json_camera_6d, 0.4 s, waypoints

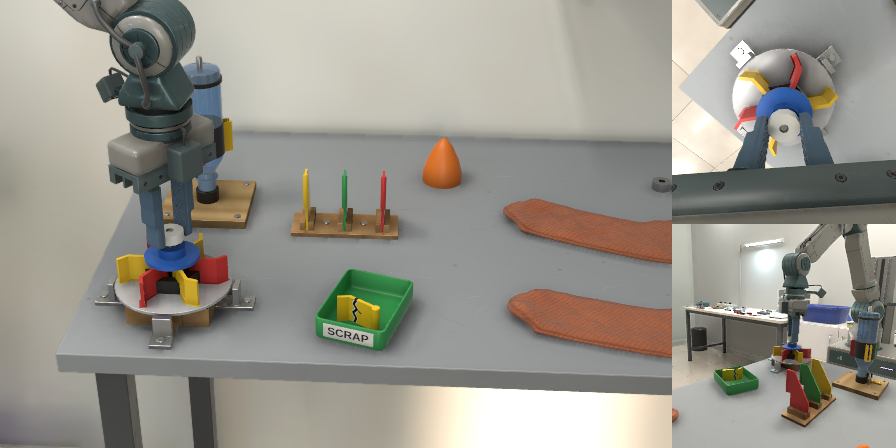R -184 6 1170, 0 87 49, 64 -38 67, 29. Camera 678, 0 -87 -49
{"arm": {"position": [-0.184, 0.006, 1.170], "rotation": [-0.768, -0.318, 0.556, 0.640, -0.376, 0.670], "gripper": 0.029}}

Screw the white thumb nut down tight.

{"arm": {"position": [-0.184, 0.007, 1.171], "rotation": [-0.549, -0.413, 0.727, 0.836, -0.265, 0.481], "gripper": 0.001}}
